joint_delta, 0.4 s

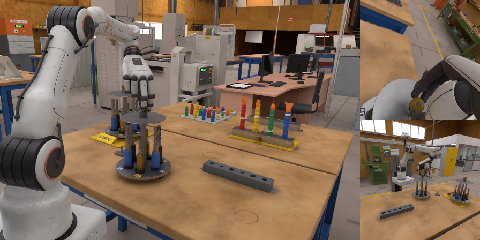R joints -7 28 70 -82 149 84, 582 -30 280, 0 -1 -100, -76 -64 1, 27, tips 20 40 176, 35 87 179, 8 90 179, -14 61 79, -31 59 72. Torso joints 496. Base. Camera -402 -498 539, 91 30 -28, 32 -95 3

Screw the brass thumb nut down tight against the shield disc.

R500499482460545457520t501489500i500515499m500512499r500498505l500498505 B500500500
